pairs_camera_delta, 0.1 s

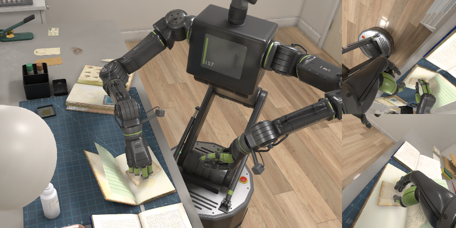R -91 191 1283, -3 69 72, 35 69 -64, 14, tips 15 32 125, 24 61 125, 7 61 125, -10 40 66, -21 39 60. L 110 153 1213, -95 12 28, -29 -58 -76, 14, tips 15 -27 124, 15 -67 125, 7 -43 74, -10 -40 66, -22 -39 59. Camera 1024, 8 -75 -65

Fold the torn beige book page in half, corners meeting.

R: position x=-1 y=+6 z=+7 rotation rx=+0.3 ry=+0.0 rz=+0.2 grip=+1 thumb thumb_x=+0 thumb_y=+0 thumb_z=+0 index index_x=+0 index_y=+1 index_z=+0 middle middle_x=+0 middle_y=+1 middle_z=+1 ring ring_x=+0 ring_y=+0 ring_z=+0 little little_x=+0 little_y=+0 little_z=+0 | L: position x=+0 y=+0 z=+0 grip=-1 thumb thumb_x=+0 thumb_y=+1 thumb_z=+0 index index_x=+0 index_y=+0 index_z=+0 middle middle_x=+0 middle_y=+0 middle_z=+0 little little_x=+0 little_y=+0 little_z=+0
